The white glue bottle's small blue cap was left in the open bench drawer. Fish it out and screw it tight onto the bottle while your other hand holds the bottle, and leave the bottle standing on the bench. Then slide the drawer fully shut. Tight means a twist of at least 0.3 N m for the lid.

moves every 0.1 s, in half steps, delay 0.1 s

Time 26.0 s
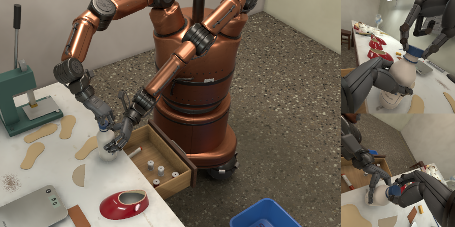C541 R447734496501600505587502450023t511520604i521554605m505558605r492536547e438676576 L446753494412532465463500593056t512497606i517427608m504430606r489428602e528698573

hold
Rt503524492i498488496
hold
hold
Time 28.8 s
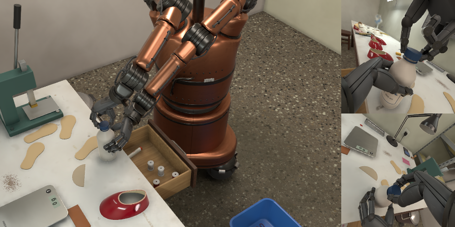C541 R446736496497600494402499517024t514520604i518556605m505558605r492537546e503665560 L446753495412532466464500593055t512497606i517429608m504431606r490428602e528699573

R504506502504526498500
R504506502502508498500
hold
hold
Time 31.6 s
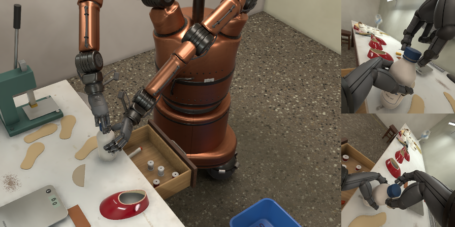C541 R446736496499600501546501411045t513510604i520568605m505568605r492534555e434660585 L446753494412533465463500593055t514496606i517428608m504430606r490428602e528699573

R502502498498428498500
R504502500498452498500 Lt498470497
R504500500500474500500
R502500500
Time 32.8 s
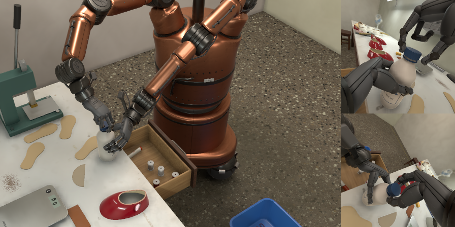C541 R446736496500600500581500441033t513516604i520562605m505562605r492534555e435672580 L446753494412532465464500593055t513496606i517428608m504430606r490428602e528699573

Rt500503500i500501500m500495500
R498500500500506500500t500504500m501500500
R498500502500522500500m500501500
R498500502500540500500i500497500m500496499
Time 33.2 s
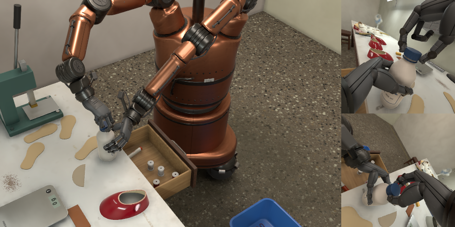C541 R446737496500600500578500438029t513519604i520562605m506560606r492534555e434669582 L446753494412532465464500593055t513496606i517428608m504430606r490428602e528699573

R500500502500564500500t501510497i499493498m499490497r500500498
R500500502502582500500t502518495i499489498m499487496 Lt499469497r500506500
R500500502502584500500t502523492i499488497m499487495r500500498
R502500500500580500500t503525491i499487497m500486495r500500498
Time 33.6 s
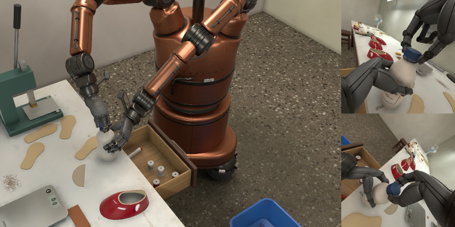C541 R446737496500600501538501408025t513521604i520560605m505558605r492534553e437653585 L446753495412532466464500593055t512496606i517428608m504430606r490428603e528699573

R502500500500576500500t503528489i498485496m500485494r500500498
R502502500500570500500t504529488r500500498
R502502500500566500500r500500498
R502502500500566500500r500500498e631480455
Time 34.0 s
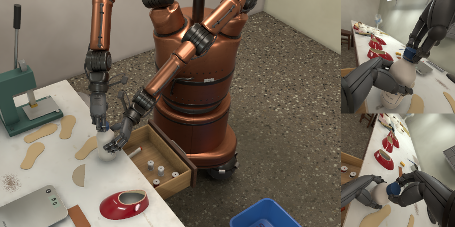C541 R445737496501600500484500401024t512522604i520560605m505557605r492534551e461640577 L446753495412532466464500593055t513496606i517428608m504430606r490428603e528699573

R502502498502570500500
R502502498502572502500i498484495r500501498
R502500496500566502500e615528467
R502502496500560502500
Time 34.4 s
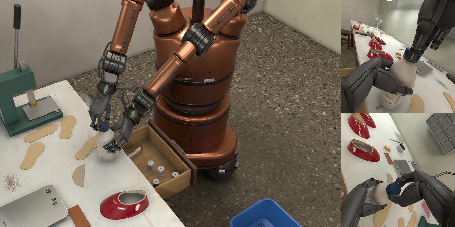C541 R446737497501600500437500422023t511522604i520560605m505557605r492535549e488642569 L446753495412532466464500593055t513496606i517428608m504430606r490428603e528699573

R500502498502558500500t508529488i498485496r500501498
R502502500502556500500
R500502500500556500500
R500502502500556500500t512529488m499484493
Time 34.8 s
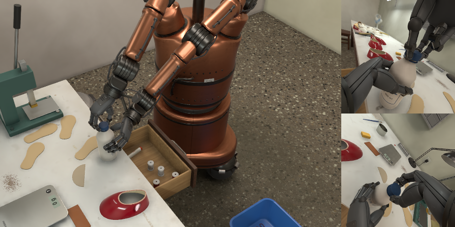C541 R446736496500600500411500455023t507522603i521558605m505558605r492536547e500650565 L446753494412532466464500593055t512496606i517428608m504430606r490428603e528699573

R500502502500556500500
R500504502502554500500t516529488 L502502498500498500500
R498502502502544500500t519529488
R500502500500530500500 L500502500
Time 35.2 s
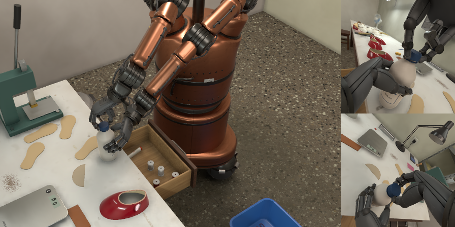C541 R446737496500600500400500493020t504524603i521557605m505556604r492536547e503659562 L446753494412532466464500593054t512496606i517428608m504430606r490428603e528699572

R500502500500516500500t520528487i496486495m500487494 Lt501469497i500507500m499517496
hold
Rt521528487
hold
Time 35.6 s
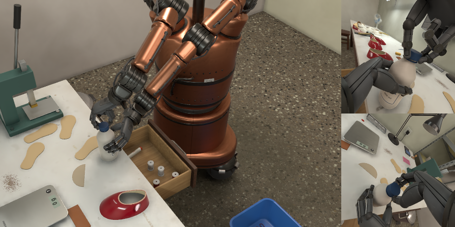C541 R446737496500600500400500502019t504525602i521558605m506555604r492536547e502661562 L446753494412532466465500594054t512495606i518428608m503430606r490428603e528699572

R500502498500500500500t512518494i498489497m499495498 Lt499481500i500505501m501512498r500504500
R500502498500492500500t498502499i500496499m500505502 Lt497496500i500502500m500503499r500501500
R500502498500482500500t492494501i501499500m501512505 L500502504t496503500i500501501m500499500r500498500
R500502498500470500500t493493501i501501500m501512504 Lt496504500i500499500m500497500r500496500
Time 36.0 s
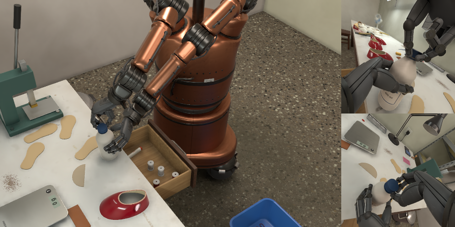C541 R445737497500600500400500498016t509527602i521561605m505550602r492536547e503659562 L446753494412532466464500593057t516496606i517425607m503429606r489428603e528699573

R500502498500462500500t497489501i501505500m501511502r500500501 L498500502t496506499i500497500m500492500r500490500
R502500500500460500500t502479502i500519500m500519501r500499504 Lt498510498i500492498m500481499r500487500
R502498500500464500500t505482501i499519499r500498506 Lt499511497i500489497m500484499
R500498500498470500500t506488501i498508500r500498506 Lt500510497m501491499r500492499
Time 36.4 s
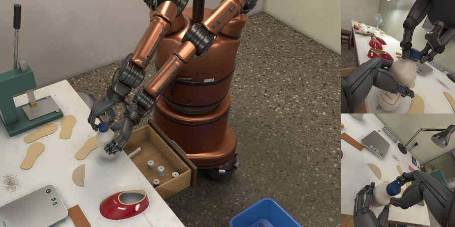C541 R446737496500600500404500471048t506510604i522573606m506569606r492535549e502653564 L446753495412533466464500593077t512506605i517419607m503415606r489416603e528699573

R500496500498478500500i499499500m500504500r500499504 L504496500t501507497
R500490500500488500500t503499500r500500503 L512496502t501505498
R500480500500492500500t502500500 L524496505t501502499
R500468502500488500500 L542498515t500498501
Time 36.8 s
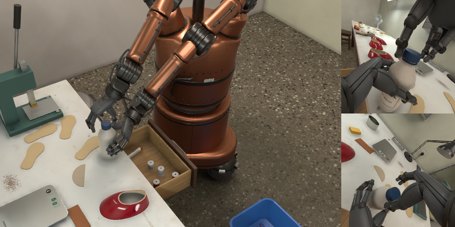C541 R445736496500600500409500458060t512503604i520576605m506575606r492534555e500649566 L448753495412532465463500593081t512515601i518412605m504410606r489410602e530695571

R502458506500482500500 L561496523t500496502
R504452516500474500500 L575500530502498498500
R509450528500468500500 L585508534504494496500
R513452544500462502500 L589514540504492492500e534450483
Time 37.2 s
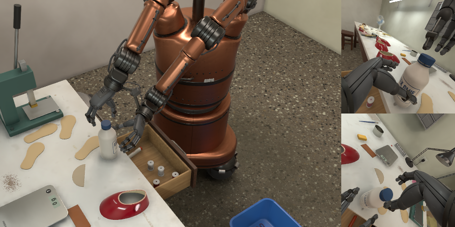C541 R446727498500600500417500444060t512503604i520576605m506575606r492534555e496637573 L462753500413534464462500592081t512512603i518412605m504410606r489410602e540683564

R517456556500456502500 L589520546504492492500
R519458562500454500500 L589524548504490492500
R519462562500456498500 L589526546506490490500
R517468558500460500500 L591524546506490490500
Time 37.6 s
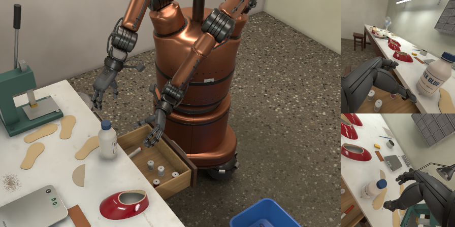C541 R450717510500600500440500420060t512503604i520576605m506575606r492534555e487621588 L481758510418540459456499590081t512511603i518412605m504410606r489410602e546676561

R515472548500466500500 L591524548506490490500
R511480532500476500500 L589524546506488490500
R506488520500486500500 L585528544504490490500
R502496508502494500500 L579534540504490492500e514514494
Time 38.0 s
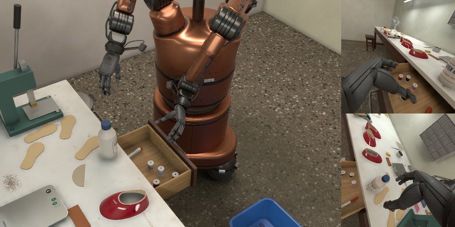C541 R453712519500600499459499409060t512503604i520576605m506575606r492534555e480615598 L502764520425548455448500586081t512511603i518412605m504410606r489410602e553675559

R500498502 L567542534504492494500
L547552525502494496500
L528560515502498498500
L508554504
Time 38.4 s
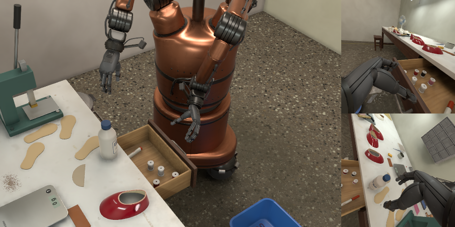C541 R453712520500600500461500408060t512503604i520576605m506575606r492534555e479615598 L514774526429552452444500583081t512511603i518412605m504410606r489410602e554683558

L498544498
L492528496
L494514496
hold
